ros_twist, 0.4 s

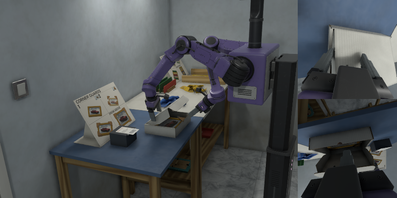R 386 24 119, 74 8 -66, -11 99 0, 0. L 577 108 116, 4 -34 -94, 10 -93 35, 80. Base. Camera -304 1522 757, 52 -80 -31, -84 -53 -5

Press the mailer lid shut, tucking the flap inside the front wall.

right_twist: {linear: {x: -0.012, y: 0.038, z: -0.001}, angular: {x: 0.00, y: 0.07, z: 0.00}}
right_gripper: {position: 0.000}
left_twist: {linear: {x: 0.000, y: 0.000, z: 0.000}, angular: {x: 0.00, y: 0.00, z: 0.00}}
left_gripper: {position: 0.080}
cmd_vel: {linear: {x: 0.000, y: 0.000}, angular: {z: 0.000}}
